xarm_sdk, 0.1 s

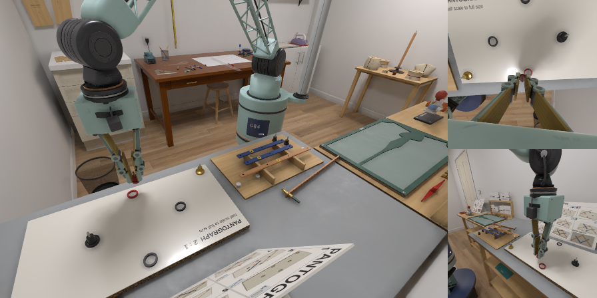R 846 -293 99, -2 1 -100, 55 -83 -2, 14. Base. Camera 1213 64 512, -79 -19 -58, -26 97 3
arm.set_servo_cartesian([846.5, -292.5, 98.7, -178.8, 0.6, 33.6])
arm.set_gripper_position(69)
base.move(0.0, 0.0, 0.0)

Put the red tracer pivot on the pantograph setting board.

arm.set_servo_cartesian([858.7, -303.5, 86.7, -180.1, 0.1, 33.6])
arm.set_gripper_position(0)
base.move(-0.1, 0.0, 0.0)
